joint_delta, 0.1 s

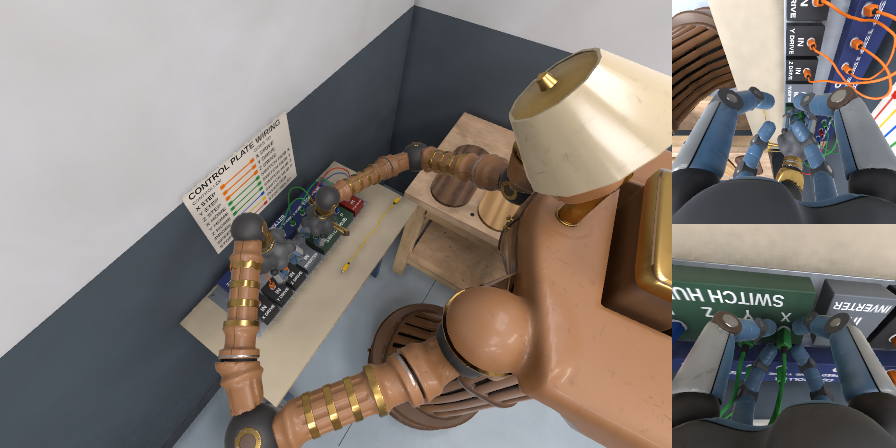R joints 33 58 -87 108 47 -96 24, 660 -34 72, 23 1 -97, 68 71 17, 37, tips 0 -28 177, 29 0 178, 0 29 178, -29 0 178. L joints 56 85 -80 115 97 -91 -81, 610 206 289, -2 -21 -98, 76 63 -15, 43, tips 0 31 179, 31 0 179, 0 -31 179, -31 0 179. Torso joints 393. Base. Camera 230 510 1221, 28 -46 -84, -86 -50 -1

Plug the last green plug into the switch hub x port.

R498503506504505493501506t500496501i502500501m500502501r498500501 L500500500500500500500501t500500499i500500500m500499500r499500500 B500500500
